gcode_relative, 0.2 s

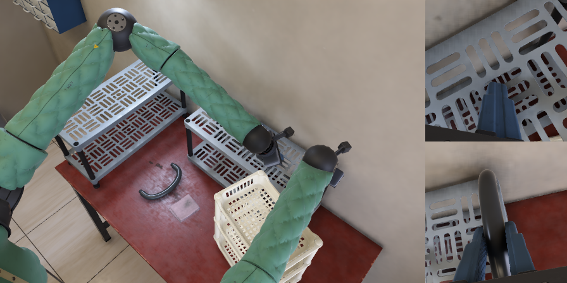R 999 349 319, 36 35 -86, 70 -71 0, 22. L 889 464 260, 50 25 -83, 10 -97 -23, 0. Camera 624 -231 1234, 3 62 -78, 100 -5 0

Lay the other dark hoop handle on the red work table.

T1 G91 G1 X0.6 Y-0.2 Z3.7 A0.0 B0.0 C0.0 S0.0
T2 G91 G1 X0.4 Y0.0 Z-0.4 A0.0 B0.0 C0.0 S0.3
